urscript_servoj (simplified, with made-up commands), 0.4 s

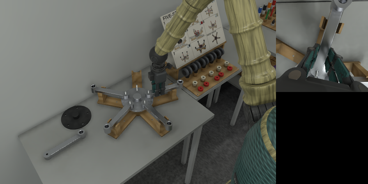R joints 162 18 -35 129 -10 -27 130, 452 -538 82, -1 -1 -100, -35 94 0, 29. Torso joints 532. Camera 502 416 1033, 4 -70 -71, -100 -1 -4
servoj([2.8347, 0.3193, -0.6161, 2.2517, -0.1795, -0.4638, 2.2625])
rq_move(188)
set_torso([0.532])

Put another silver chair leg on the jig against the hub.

servoj([2.8328, 0.3197, -0.6151, 2.2528, -0.1791, -0.4613, 2.2630])
rq_move(156)
